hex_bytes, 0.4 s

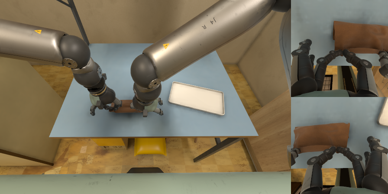R -6 504 292, -5 96 28, 100 5 1, 0, tips 0 -18 145, 23 77 145, 0 -1 144, -23 78 145. L -152 505 292, 6 100 8, 100 -6 1, 0, tips 0 17 144, 23 -78 145, 0 1 144, -23 -78 145. Base. Camera 572, 0 82 57, 100 0 0

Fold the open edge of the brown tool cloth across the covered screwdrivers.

6C580A84580080D7FFFFF8008008008008008008008008008008008006D67F1883800800800FFE800800800800800800800800800800800800800800800
